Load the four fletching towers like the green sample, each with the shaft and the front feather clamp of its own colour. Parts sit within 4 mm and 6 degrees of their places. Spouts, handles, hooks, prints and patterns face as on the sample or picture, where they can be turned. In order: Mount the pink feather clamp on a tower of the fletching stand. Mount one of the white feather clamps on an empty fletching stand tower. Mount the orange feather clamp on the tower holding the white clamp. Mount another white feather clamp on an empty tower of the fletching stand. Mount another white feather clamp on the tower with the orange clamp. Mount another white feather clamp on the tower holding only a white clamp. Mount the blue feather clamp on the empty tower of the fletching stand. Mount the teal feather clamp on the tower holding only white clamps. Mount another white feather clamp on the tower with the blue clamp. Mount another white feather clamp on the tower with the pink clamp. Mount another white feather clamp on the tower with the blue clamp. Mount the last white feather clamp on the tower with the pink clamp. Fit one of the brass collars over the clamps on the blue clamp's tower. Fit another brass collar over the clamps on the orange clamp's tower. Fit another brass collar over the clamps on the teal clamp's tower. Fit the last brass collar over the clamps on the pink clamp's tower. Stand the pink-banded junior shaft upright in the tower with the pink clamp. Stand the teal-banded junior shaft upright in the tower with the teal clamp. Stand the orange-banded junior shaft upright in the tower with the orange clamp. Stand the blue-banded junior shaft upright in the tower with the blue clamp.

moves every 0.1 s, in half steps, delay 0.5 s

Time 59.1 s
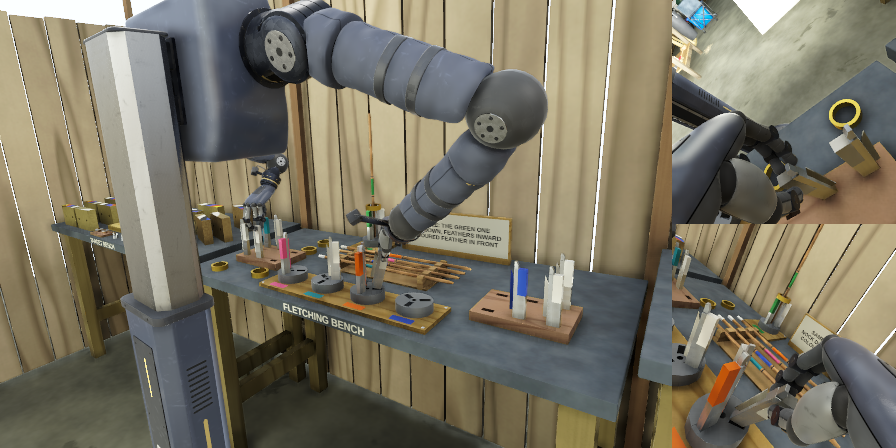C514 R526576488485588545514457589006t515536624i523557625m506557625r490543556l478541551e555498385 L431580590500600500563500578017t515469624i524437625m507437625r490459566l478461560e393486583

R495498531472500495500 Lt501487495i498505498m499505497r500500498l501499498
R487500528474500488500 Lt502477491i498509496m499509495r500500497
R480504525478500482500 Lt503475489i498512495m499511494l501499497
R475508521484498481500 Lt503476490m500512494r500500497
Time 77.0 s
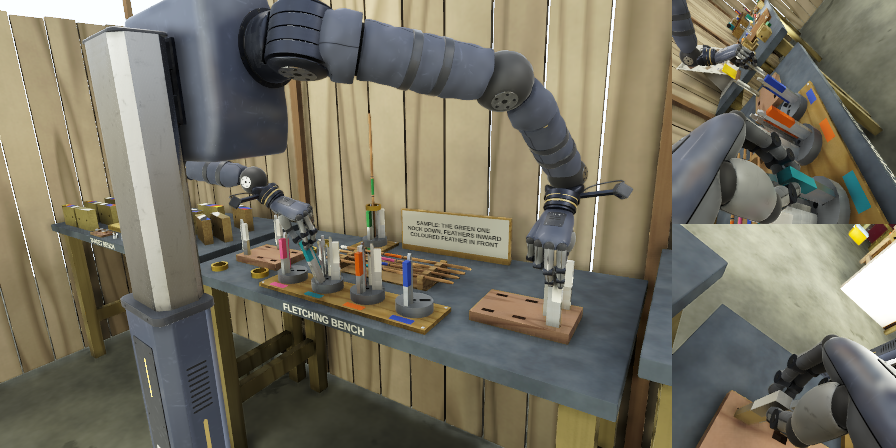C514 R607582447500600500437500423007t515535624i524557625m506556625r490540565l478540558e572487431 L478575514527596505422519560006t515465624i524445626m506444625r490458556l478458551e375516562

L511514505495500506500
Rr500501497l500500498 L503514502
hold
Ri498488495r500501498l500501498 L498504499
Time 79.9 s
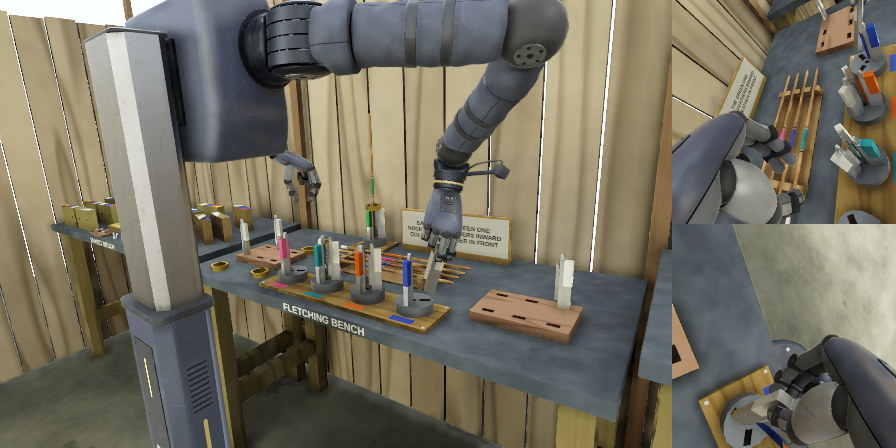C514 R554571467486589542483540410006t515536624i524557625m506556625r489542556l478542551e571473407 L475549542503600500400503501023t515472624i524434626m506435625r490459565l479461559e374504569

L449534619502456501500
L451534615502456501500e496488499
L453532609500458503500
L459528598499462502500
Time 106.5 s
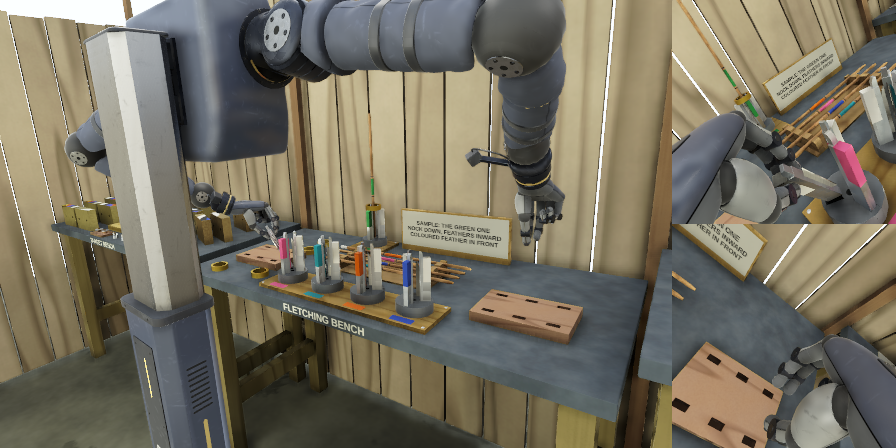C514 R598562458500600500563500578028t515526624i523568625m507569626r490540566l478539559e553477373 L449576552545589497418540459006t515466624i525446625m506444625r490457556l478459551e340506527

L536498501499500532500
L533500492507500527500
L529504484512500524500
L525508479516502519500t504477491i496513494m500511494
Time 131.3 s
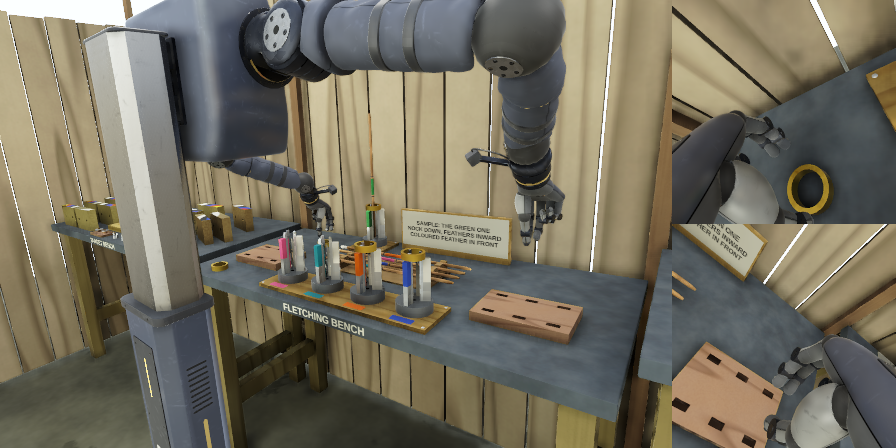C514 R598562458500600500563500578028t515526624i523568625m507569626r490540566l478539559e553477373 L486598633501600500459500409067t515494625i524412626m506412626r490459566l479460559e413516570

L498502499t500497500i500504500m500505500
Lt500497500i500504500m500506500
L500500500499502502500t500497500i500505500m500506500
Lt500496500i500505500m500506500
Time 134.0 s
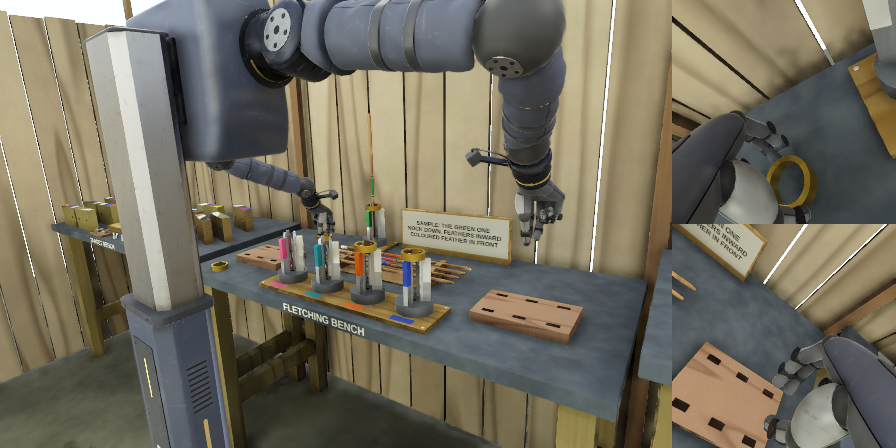C514 R598562458500600500563500578028t515526624i523568625m507569626r490540566l478539559e553477373 L486599627500600500458500409048t515488625i524426626m506424625r490459557l478459551e413518569

L516454378500510500500e493506493
L516454378499508502500e504512491
L518454380497508500500e515516489
L518452380497508500500e522520486
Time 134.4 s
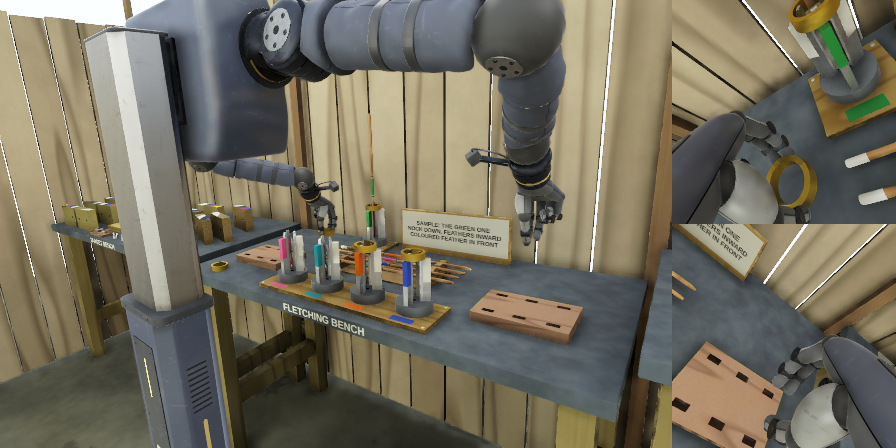C514 R598562458500600500563500578028t515526624i523568625m507569626r490540566l478539559e553477373 L489589603500600501453500412048t515488625i524426626m506424625r490458556l478458551e401518568

L516454378499510502500e532524483
L516454378500510500500e541526480
L513454379500508500500e549528476
L509456381499508502500e553530471
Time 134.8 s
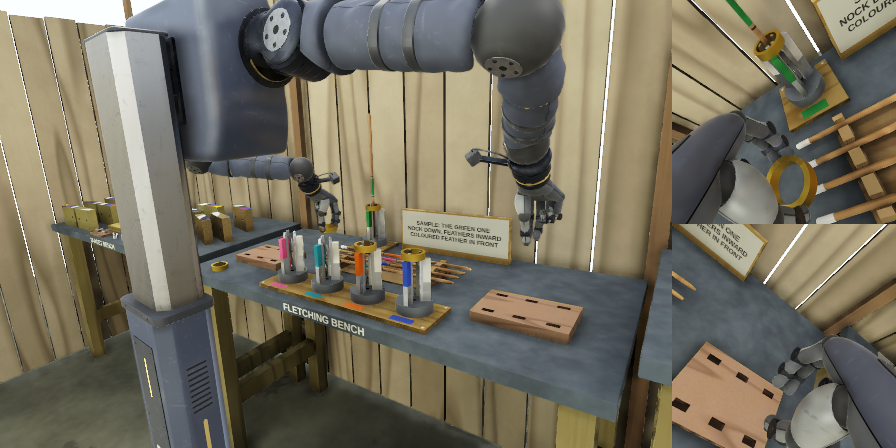C514 R598562458500600500563500578028t515526624i523568625m507569626r490540566l478539559e553477373 L492579577500600501448501415048t515488625i524426626m506424625r490458556l478458551e399519567

L496468386499508502500e543530467
L483482394500508500500e530528465
L472500416500506500500t502487498r500499500e511524468
L472514440499504502500e498520476
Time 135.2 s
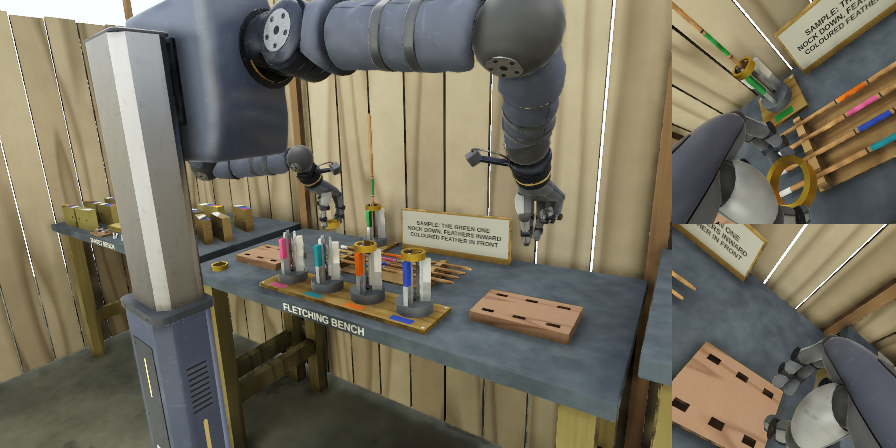C514 R598562458500600500563500578028t515526624i523568625m507569626r490540566l478539559e553477373 L495569552500600501442501418048t515488625i524426626m506424625r490458556l478458551e404524564

L482518470
L493516490
hold
L500502500
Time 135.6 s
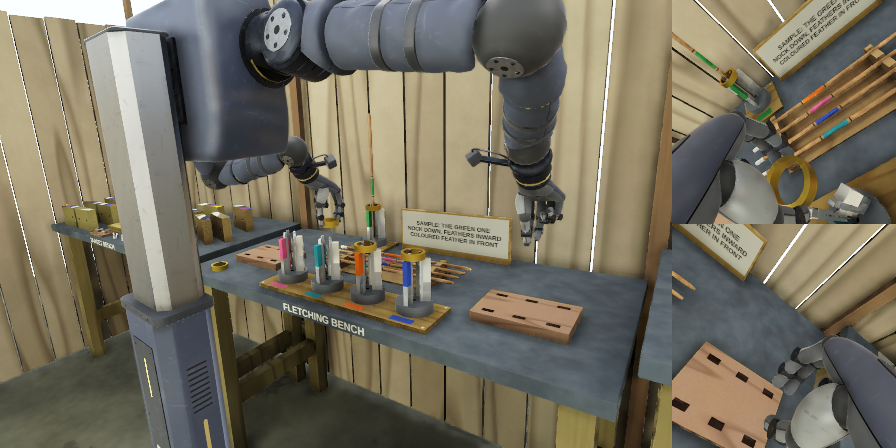C514 R598562458500600500563500578028t515526624i523568625m507569626r490540566l478539559e553477373 L494563528500600501438501422048t515488625i524426626m506424625r490458556l478458551e413530557

hold
hold
L502508501501502498500
L504516501t500487499
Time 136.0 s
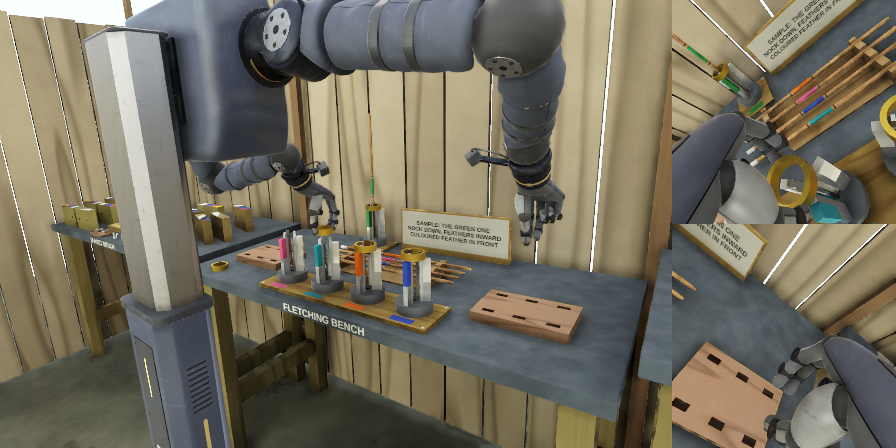C514 R598562458500600500563500578028t515526624i523568625m507569626r490540566l478539559e553477373 L490567522500600500437500422048t516488624i524426626m506424625r490457556l478458551e413533553

L503518500
L500516500
L498514499
L498512499
L500510500
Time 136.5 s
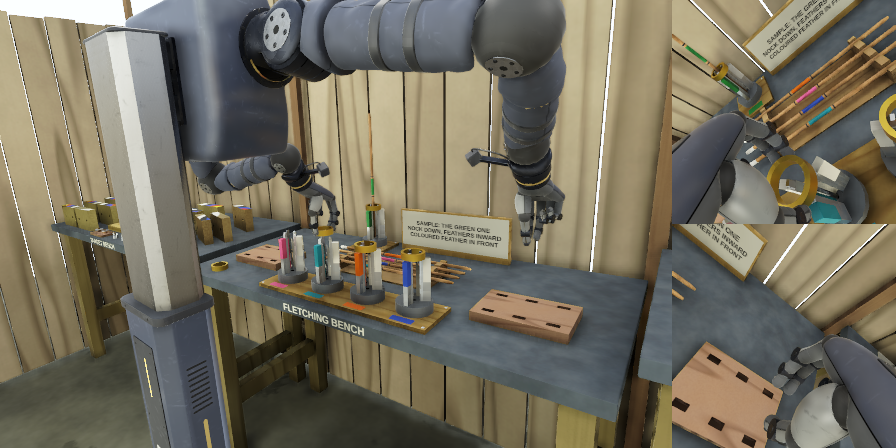C514 R598562458500600500563500578028t515526624i523568625m507569626r490540566l478539559e553477373 L490567522500600501437500423048t516488624i524426626m506424625r490457556l478458551e412533553

L500508500
L500504500
hold
hold
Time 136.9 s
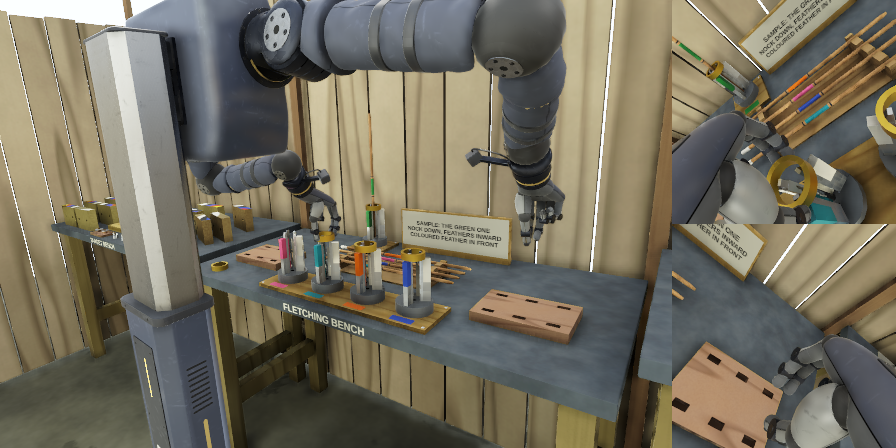C514 R598562458500600500563500578028t515526624i523568625m507569626r490540566l478539559e553477373 L491571522500600501436501423048t516488624i524426626m506424625r490457556l478458551e411534552

R491504513502500504500t500504500i500496500m500494499 L500502500t500493499i500503499m500503499
R481510530504500505500 Lt501500500i500501500m500501500
R467520555509500509500m500495500 L500500500502500501500t500502500i500498500m500498500
R454526580513498512500t500504500i500496500m500497500 L499496502t500503500i500497500m500497500
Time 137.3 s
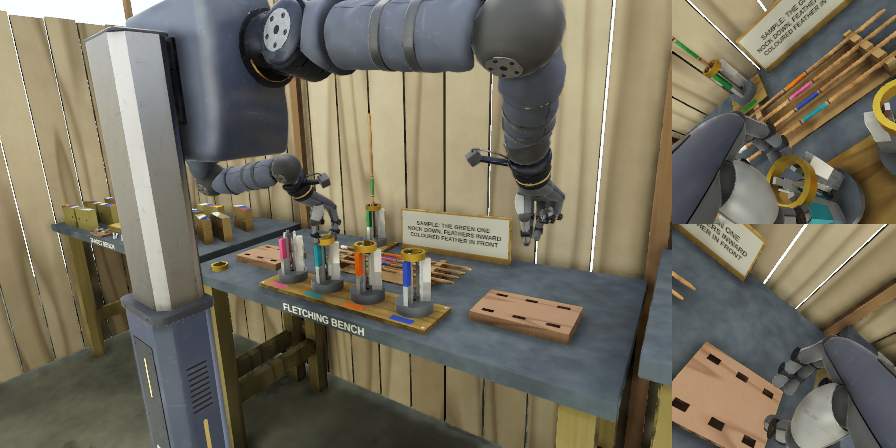C514 R598562458500600500563500578028t515526624i523568625m507569626r490540566l478539559e553477373 L491573522500600501436501423048t516488624i524426626m506424625r490457556l478458551e411534552

R443530599517498514500t501502500i500499500m499499500 L499486502t500503500i500496500m500496500
R437534608517500514500t501510497i500495499m499495498r500500498l501500499 L499472502t500501500i500499500m500499500
R433536610517500514500t500501500i500499500m500499500r499500500l501500500 L490448507t500507500i500489500m500490500r500501504l500501501e504488518
R434536608516498516500t501508498i500496499m500496499r500500499l501500499 L476432517500502500500t499504500l501502505e493478530
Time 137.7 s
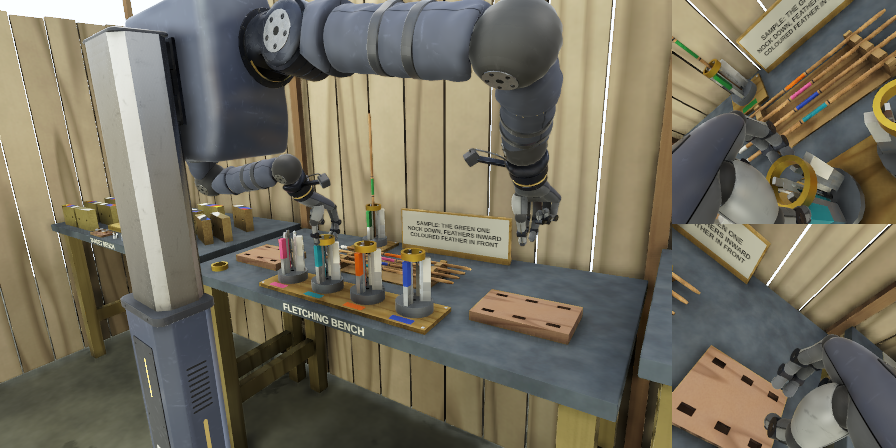C514 R596563461498600501563500578022t515528624i523565625m507565625r490540566l478539559e552482374 L491573522500600501436501423049t516489624i524426625m506424625r490457556l478458551e411534552

R436534609517498517500t499496502i500501501m500502501r500500501l500500501 L453440535500504500500t499502500r500503504l500502504e459468540
R436534609518500516500t500503500i500498500m500498500r501500500l500499500 L434464551500506500500r500501505l501502506e420458546
R434536608517500514500t499495502i500502501m500503501r500500501l500500501 L419500565500508500500r500501505e383442546
R433536610517500514500 L412528574498508499500l501500504e359424539
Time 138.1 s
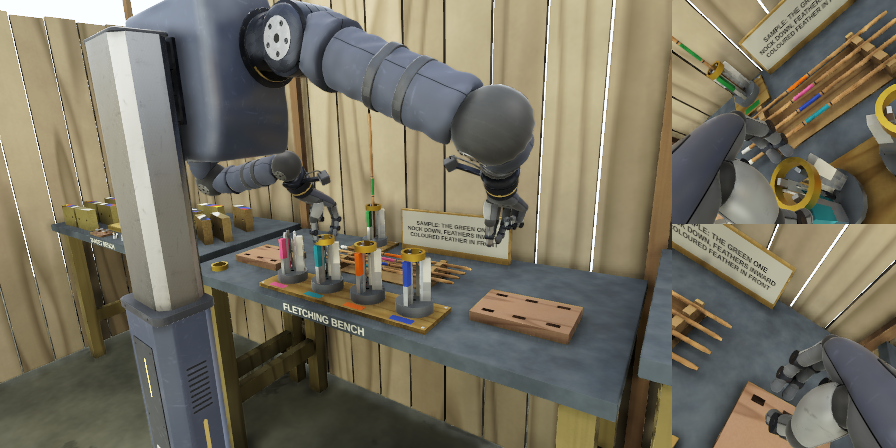C514 R584569481488599512563498578014t515532624i523562625m506561625r490540566l478539559e549505382 L491570523500600502437501423055t516492624i524422626m506421625r490457556l478458551e411534552

R433534610518500516500 L407546578497508500500l500500502e355406526
R436536606517500517500t500499500 L407550578500508500500r500500502e366396514
R438536606517500517500 L407552581500506500500r500500501l500500501
R438536606517500514500 L408554579500506500500
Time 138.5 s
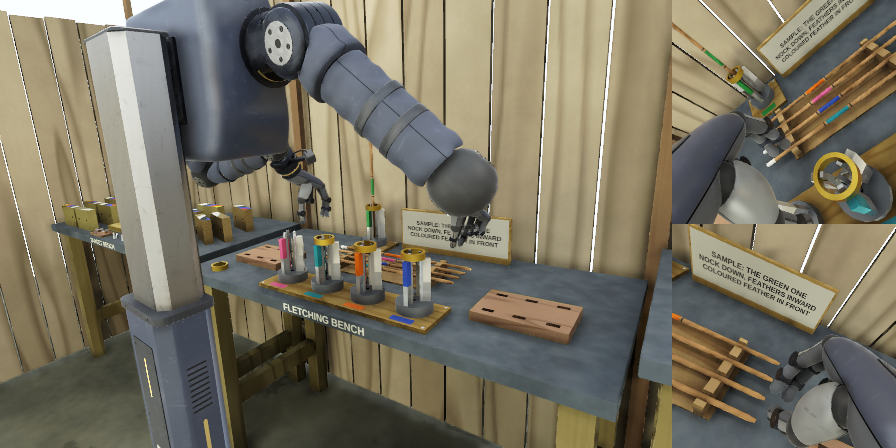C514 R570577504476594524562496578010t515535624i523561625m506560625r490540565l479539559e544523397 L482559529500600502434501425068t515495624i524412626m507412625r490460561l478460555e403527560

R439534602517500514500 L408554579500508500500
R444532591515500513500 L407552578498508499500
R461524568510500510500 L405550580498508499500
R478514541506500505500 L408552579500508500500
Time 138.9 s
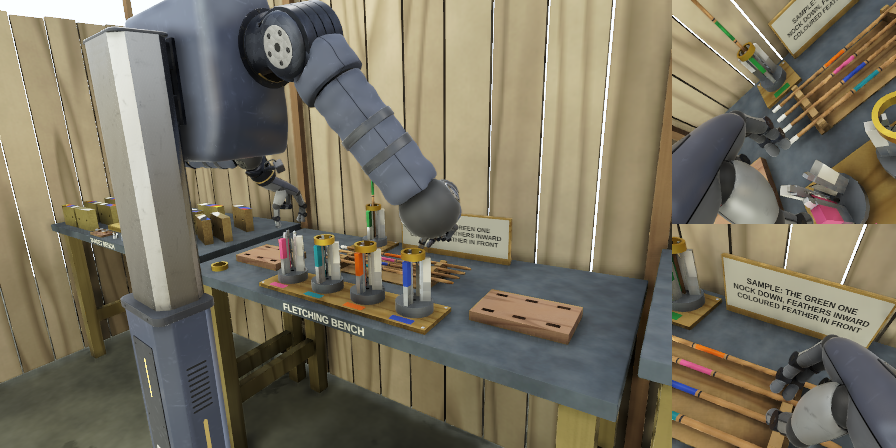C514 R556584528465587535562494578015t515532625i523562625m506562625r490540566l479539560e537535415 L463567546500600501430501429068t515495624i524412626m507412625r490460565l478461559e374509566

R492506519 L409552578500508500500
L409550575498508499500
L411548569500506500500
L413544558500506500500
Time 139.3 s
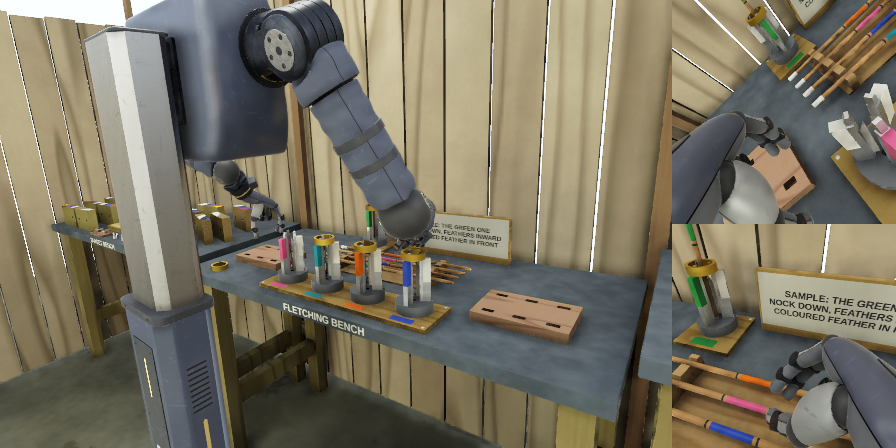C514 R543591550455578544563492578014t515532624i523562626m506562625r490540566l479539560e530540434 L443578563500600501426501432068t515495624i524412626m507412625r490460566l478461560e357489564

L419534533500506500500
L423524508500506500500
L437514489500506500500
L455504480
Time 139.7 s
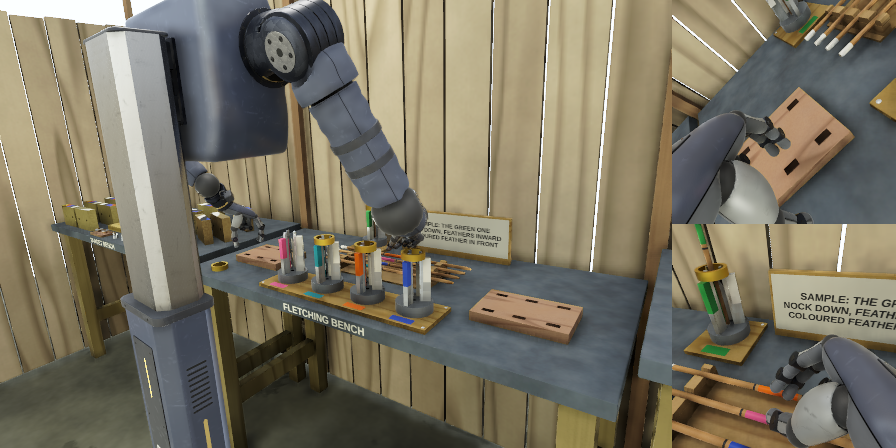C514 R539593556453575546563491577014t515532624i523562626m506562625r490540566l479539560e528540440 L423589580501600500422501437068t515495624i524412626m507412625r490460566l478461560e352480563

L473500483
hold
L500500497
hold
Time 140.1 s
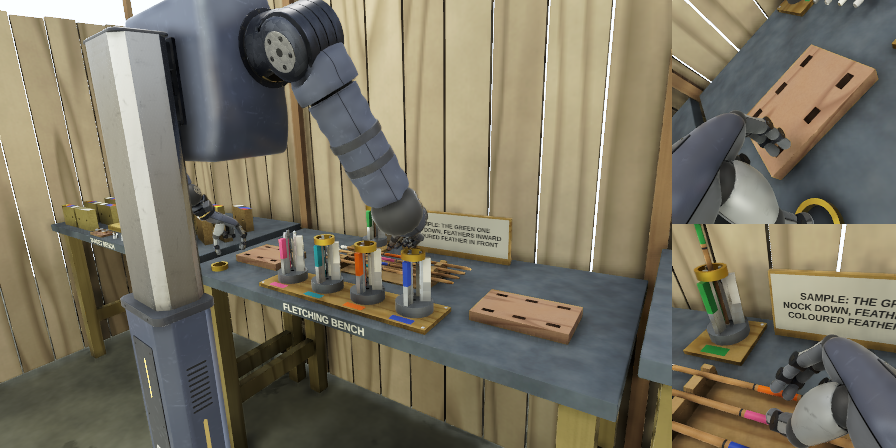C514 R539593556454576546563491577014t515532624i523562626m506562625r490540566l479539560e528540440 L406597588500600500420500440068t515495624i524412626m507412625r490460566l478461560e350479561

hold
L500510497
L498522496
L498540496
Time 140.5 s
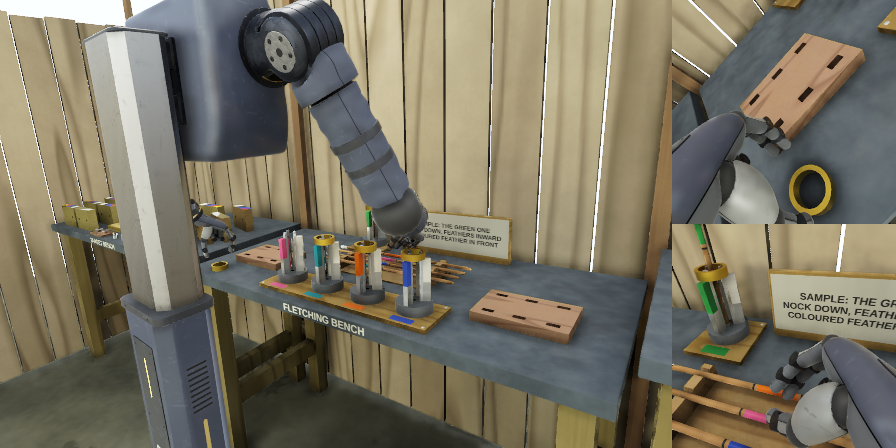C514 R539593556454576546563491577014t515532624i523562626m506562625r490540566l479539560e528540440 L399598585500600500419500442068t515495624i524412626m507412625r490460566l478461560e350477561

L498548496t500495500i500503500m500504500
L500540497t500494500i500504500m500505500
L500524500i500504500m500505500
Lt500495500i500505500m500505500
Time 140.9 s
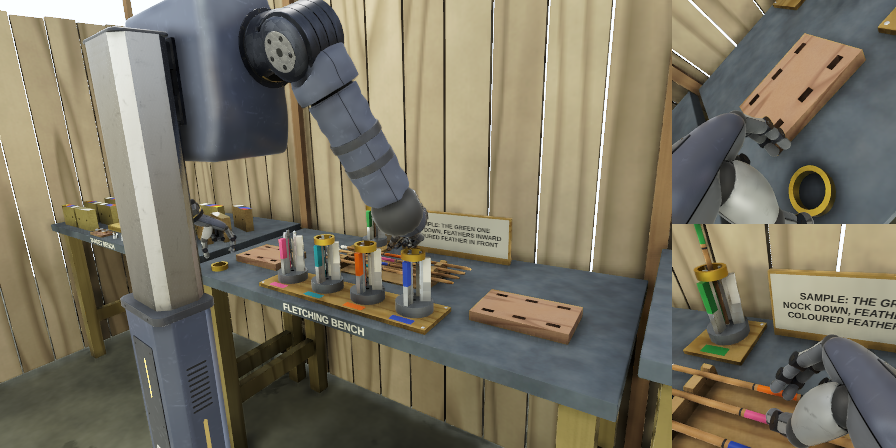C514 R540593556454576546563491577014t515532624i523562626m506562625r490540566l479539560e528540440 L399598584500600500419500442068t515495624i524412626m507412625r490460566l478461560e350477561

L500502500t500496500i500505500m500505500
Lt500496500i500505500m500505500
Lt500496500i500505500m500505500
Lt500501500i500505500m500501500
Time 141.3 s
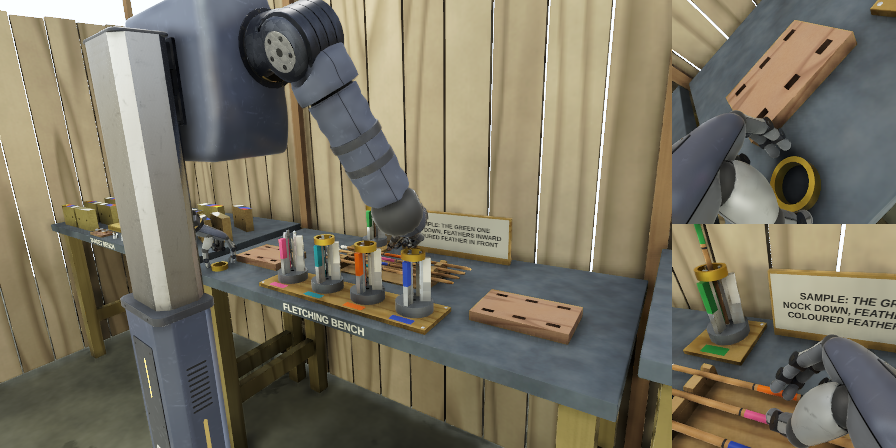C514 R539593556454576546563491577014t515532624i523562626m506562625r490540566l479539560e528540440 L399607584500600500419500442062t515492624i524414626m506415625r490460566l478461560e350486559

Li500502500
Lt500495500m500502500
Lt501489499i499502499m500505499r500500498l501500498
Lt501486498i499504499m500506498r500500497
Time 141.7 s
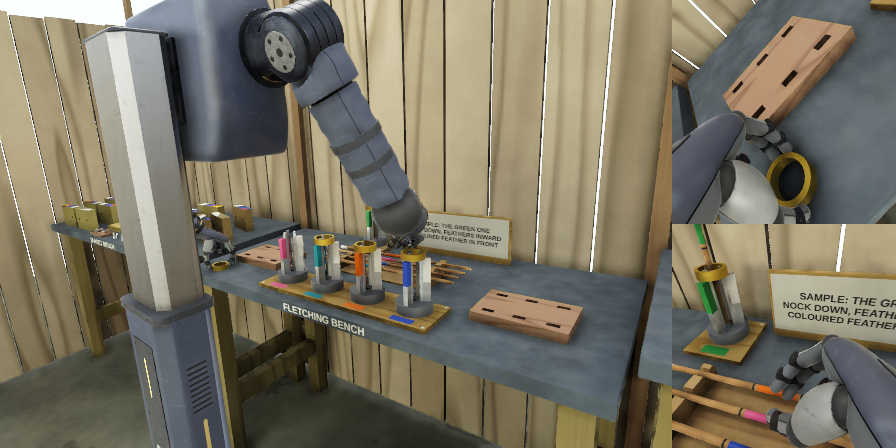C514 R540593556454576546563491577014t515532624i523562626m506562625r490540566l479539560e528540440 L399608584500600500419500442052t515487624i524420626m506420625r490460566l478461560e351487559

Li499505499l501500497
L500498500t500488499i500507500m500507499r500500497l501500497
L501488498r500500497
L505476496500502500500l500500498
L517456487500508500500i499506499r500500497l500500498
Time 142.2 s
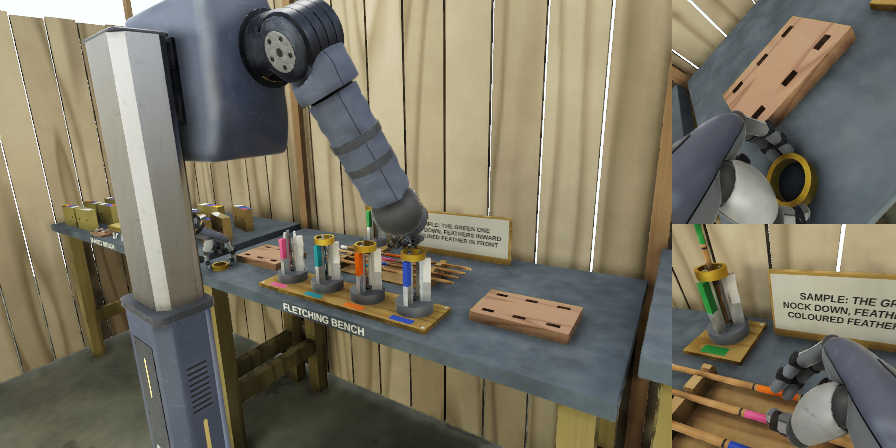C514 R540593556454576546563491577014t515532624i523562626m506562625r490540566l479539560e528540440 L399608584500600500419500442050t515487624i524422625m506421626r490460565l479461559e351487559

L533440472500516500500
L556434454500526500500r500499497l500499498
L573436439500534500500
L576442436500534500500
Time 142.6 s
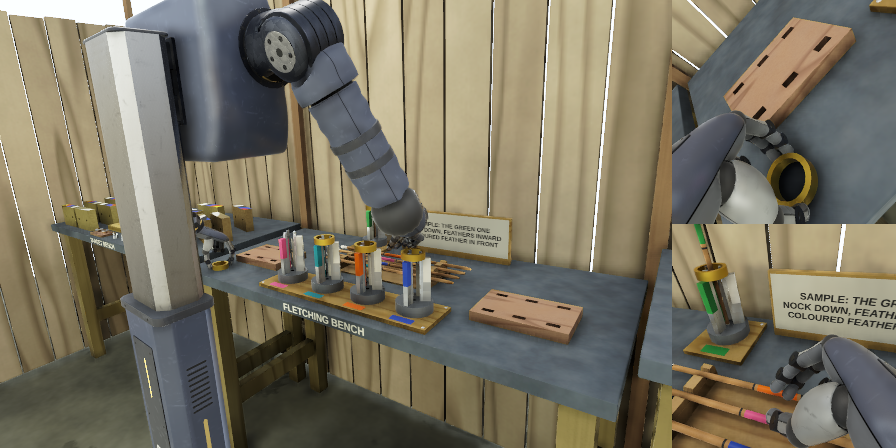C514 R539593556454576546563491577014t515532624i523562626m506562625r490540566l479539560e528540440 L399607583500600500419500442049t515486624i524423626m506422626r490460561l479461555e350486559

L572450438500532500500r500499498l500499498
L565456444498532499500
L561460450498530499500
L557462455500526500500r500498499l500499499
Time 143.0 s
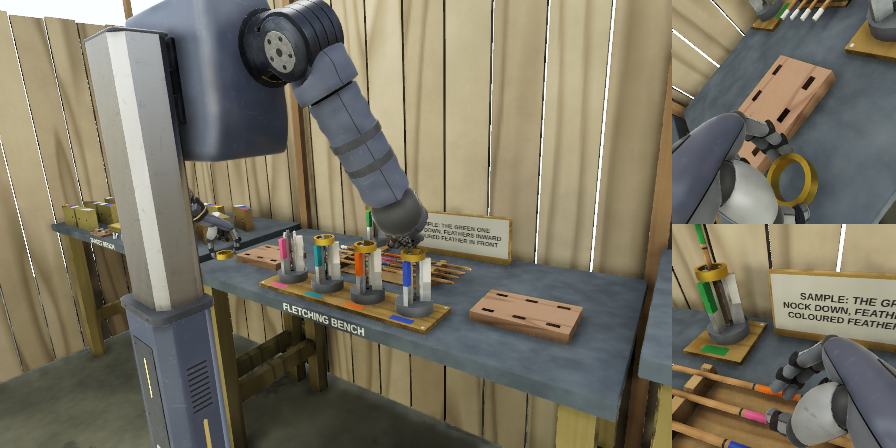C514 R539593556454576546563491577014t515532624i523562626m506562625r490540566l479539560e528540440 L407595576500600500411500454049t515487624i524423625m506422626r490460558l479460553e350477561

L556462454500526500500
L559458449500528500500
L565454444500530500500
L572450438500534500500
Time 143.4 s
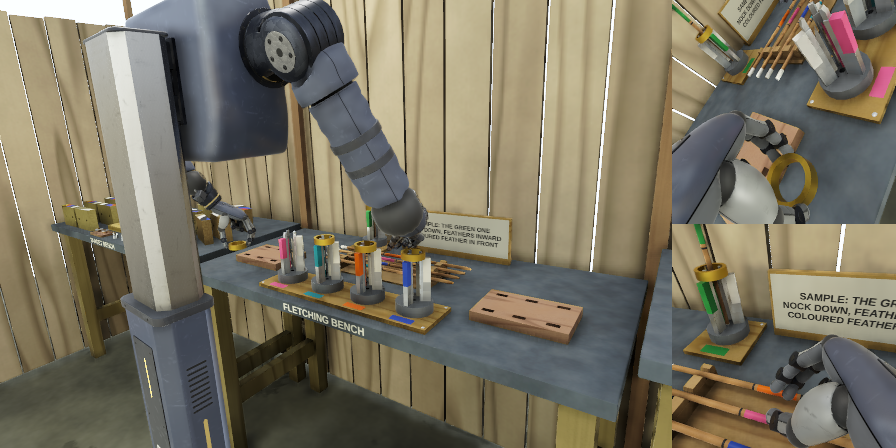C514 R540593556454576546563491577014t515532624i523562626m506562625r490540566l479539560e528540440 L422584564500600500403500476049t515487624i524423625m506422626r490459556l478459551e350473561

L578446433500540500500
L587448442498542499500
L591458467498540499500e557560531
L582476492500536500500
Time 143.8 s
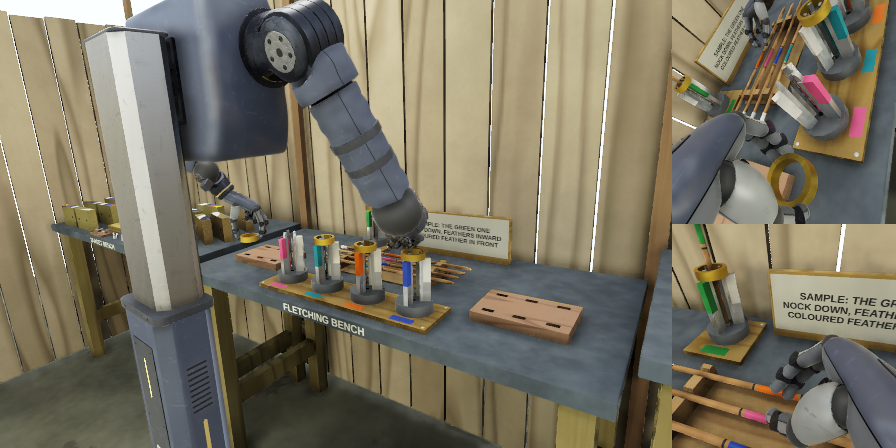C514 R540593556454576546563491577014t515532624i523562626m506562625r490540566l479539560e528540440 L434576553500600500400500495049t515487624i524423625m506422626r490457556l478458550e351474562

L565498515500528500500
L543512519498518499500
L522516514
L506512505500502500500
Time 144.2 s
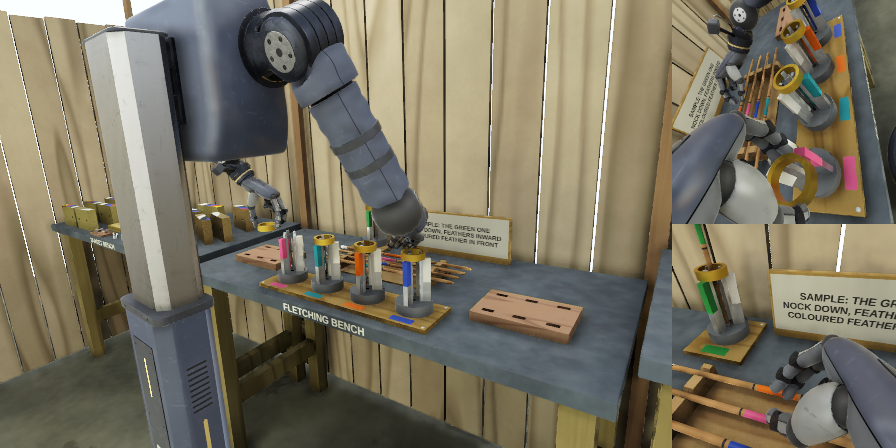C514 R539593556454576546563491577014t515532624i523562626m506562625r490540566l479539560e528540440 L451565541500600500403501523049t515487624i524423625m506422626r490457556l478458550e356484565

L500506500t502487498
hold
hold
L498510499501500498500
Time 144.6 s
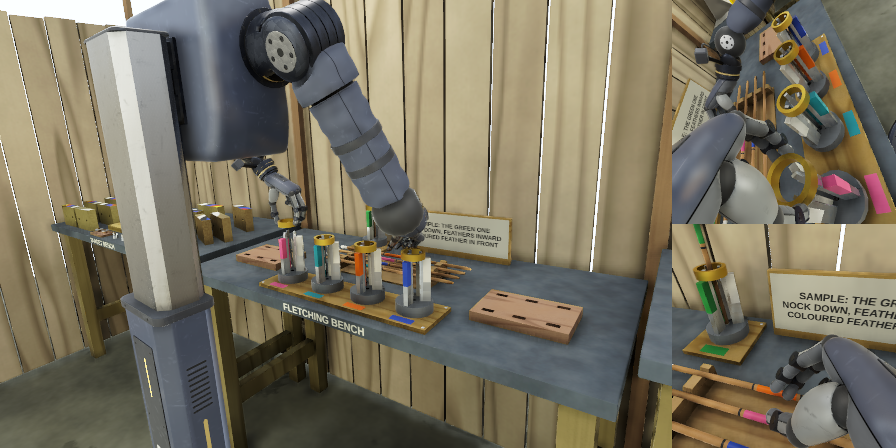C514 R540593556454576546563491577014t515532624i523562626m506562625r490540566l479539560e528540440 L464565543500600499409501541049t515487624i524423625m506422626r490457556l478458550e368493570

L497518498500500497500
L497520498
L498516499
L501512498t500488499
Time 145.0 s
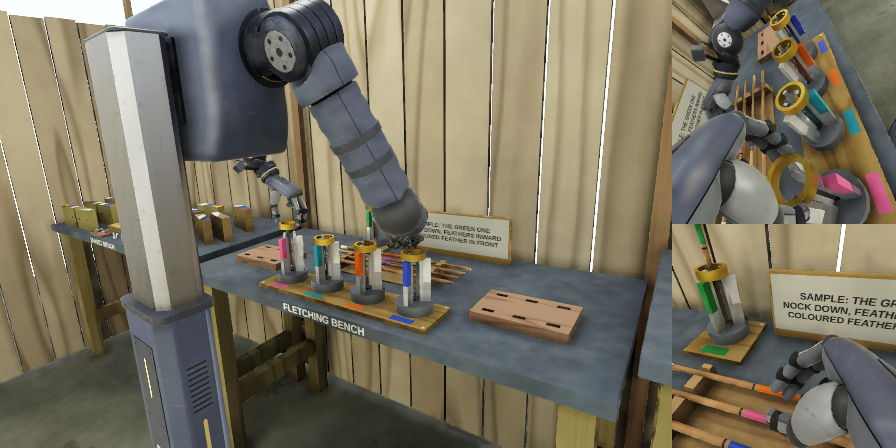C514 R539593556454576546563491577014t515532624i523562626m506562625r490540566l479539560e528540440 L464567543500600499409500541049t516486624i524423625m506422626r490457556l478458550e369495571

L500510500
L500510500
L498510499
hold
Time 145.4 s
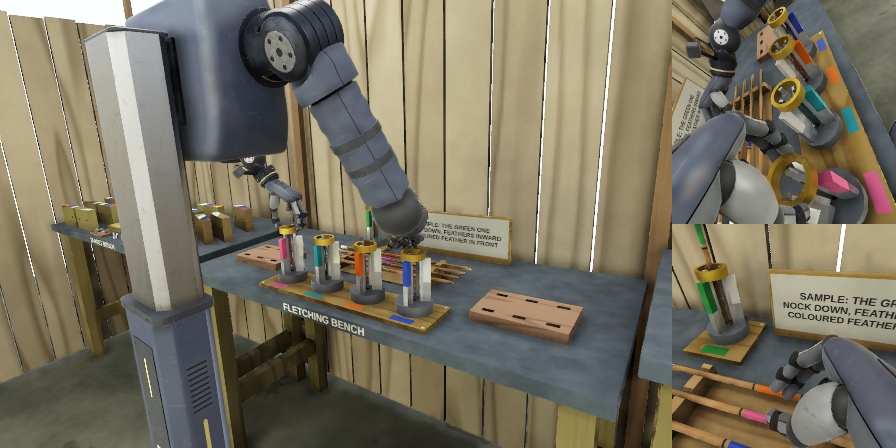C514 R539593556454576546563491577014t515532624i523562626m506562625r490540566l479539560e528540440 L464570543501600499409502541049t516486624i524423625m506422626r490457556l478458550e369495570

L500500500
hold
hold
R498512499 L500502500t500490499i500504499m500505498
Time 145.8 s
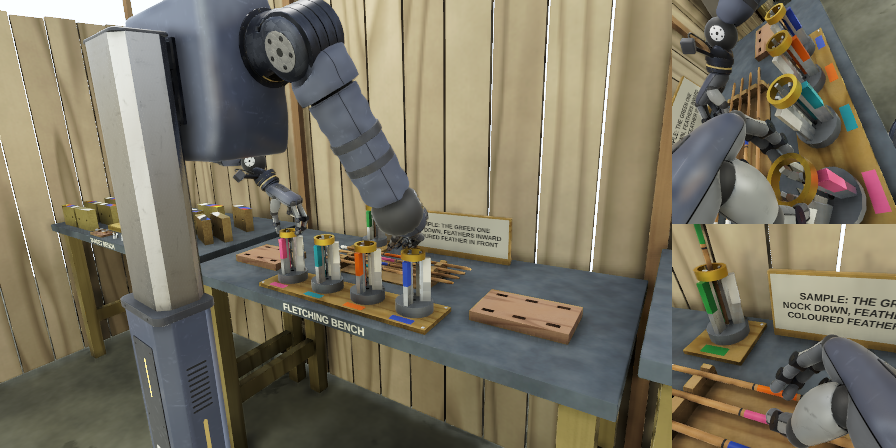C514 R540593556454576546563491577014t515532624i523562626m506562625r490540566l479539560e528540440 L464573543501600499409502541049t516486624i524423625m506422626r490457556l478458550e369497570

R498528499 Lt500497500i500501500m500502500
R498544499502500501500 Lt500501500i500499500m500499500
R500550500 L500498500t500502500i500498500m500498500
R500540500 L500488500t500503500i500497500m500497500
R500524500t500505500i500495500m500496500 L499474502t500497500i500501500m500502499r500503510l501503509
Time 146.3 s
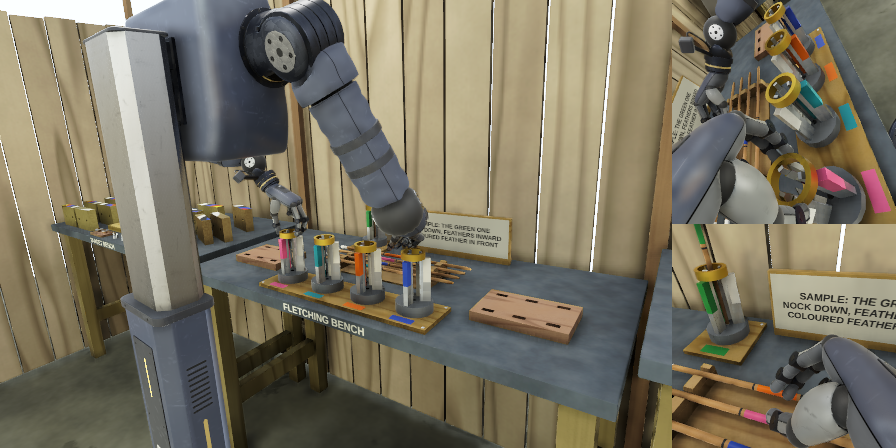C514 R540593556454576546563491577014t515532624i523562626m506562625r490540566l479539560e528540440 L464573543501600499409501541049t515486624i524423625m506422626r490457556l478458550e369497570

Rm500495500 L489458515500488500500t500492500i499504500m500505499r500503509l501503508
R501504498t500505500i500494500m500496501 L477452535500474500500t500488499i499506500m500507499r500501504l501501504
Rt500500499i500494500m500495500 L460464562500454500500t500494500i500506500m500506500r500500503l500500503
Ri500494500m500495500 L445480583502436501500t500496500i500505500
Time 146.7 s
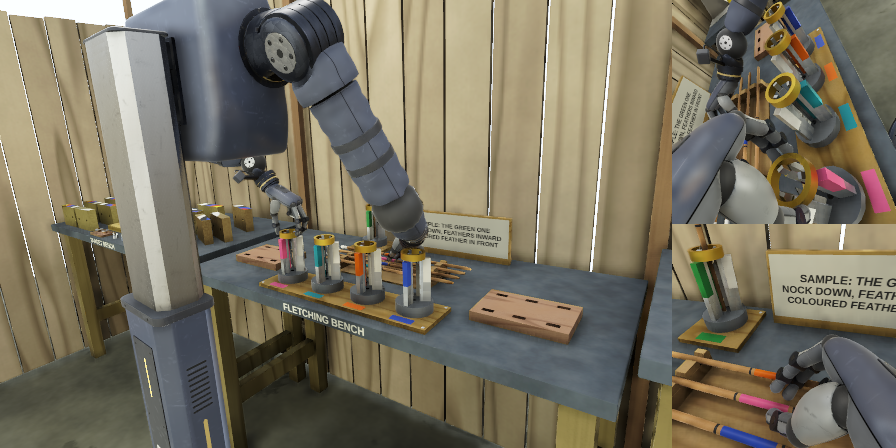C514 R539602556453575547563491577014t515532624i523562626m506562625r490540566l479539560e529539442 L464573543501600499409501541053t515488624i524421625m507420626r490457556l478458550e369497570

R498500499i500499500m500494500 L434490598502426501500t500498501i500505500m500504501
R498496499t500505499i499497498m500499499 L431494606500422500500t500497500i500505500m500504500
R497490498t501510498i499496498m500499498r500500497l500500498 L430496607500420500500t500496500
R498486499t501511497i499494497m500498497 L430494605500420500500
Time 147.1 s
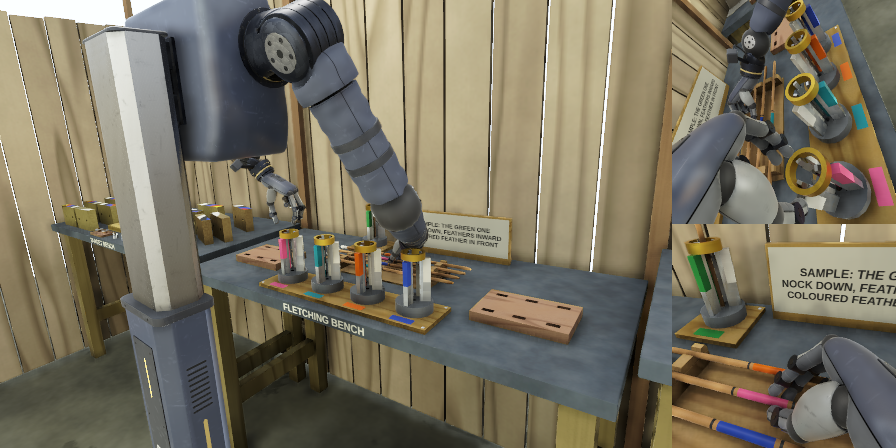C514 R539604556453575547563491577006t515536625i524557626m506557626r490540566l479539560e528539444 L460564548501600499404502529040t515480624i523425625m507425625r490459563l479461557e365491569

R501490498t501508498i499495498r500500497l501500497 L434494598500424500500t500493498i500503499m500503499r500500498l500500498
Rt501505499r500500497l501500497 L440496590500430500500t500499500i500501500m500501500r499500500l501500500
R500498500i499496499r500500497 L458498568500448500500t500496499i500503499m500502499r500500499l500500499
Rt502506499r500500497l500500498 L474500543500466500500t500501500i500499500m500499500r500500501l500500501
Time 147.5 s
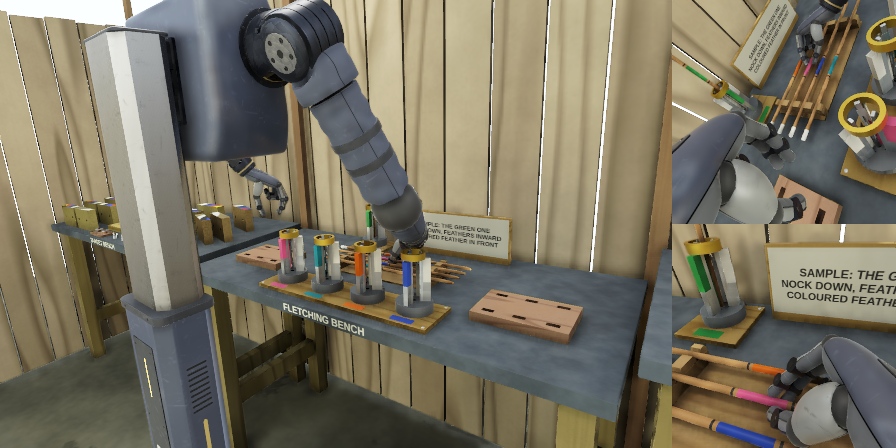C514 R539603556453575547563491577004t515535624i524555626m506554626r490540566l479539560e528539444 L447562570501600500403501475032t515477624i523431625m506430625r490460566l479461560e354476564

Rt502507498m500498499r500501498l500501498 L489500519502484501500t500502501m500499501r500500501
hold
Li500499501
Rr499501499
